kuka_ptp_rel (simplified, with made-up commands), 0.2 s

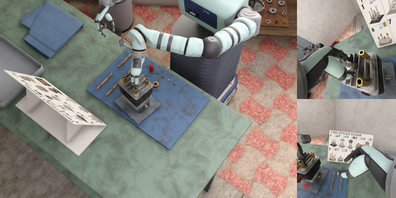R joints 132 97 -98 120 -105 57 -107, 527 -220 314, 19 59 -79, 95 -31 0, 19, tips 13 17 105, 13 61 106, 5 37 62. L joints 121 27 -81 68 116 -122 139, 605 -7 239, 0 0 -100, -83 -56 0, 32, tips 13 -17 104, 20 -62 105, 5 -62 105. Torso joints 179. Base. Camera 1277 623 1719, -37 -31 -87, -62 79 -2

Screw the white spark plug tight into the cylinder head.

R: PTP_REL {A1 0.01, A2 -0.07, A3 0.01, A4 -0.01, A5 -0.04, A6 0.03, A7 0.06}
R: GRIP(19.6)
L: PTP_REL {A1 -0.02, A2 0.06, A3 0.01, A4 0.06, A5 -0.02, A6 0.02, A7 -0.01}
L: GRIP(29.7)
L: SET_thumb({thumb_x -0.1, thumb_y -3.6, thumb_z 0.0})
L: SET_index({index_x 0.0, index_y 2.1, index_z 0.0})
L: SET_middle({middle_x 0.0, middle_y 1.2, middle_z 0.0})
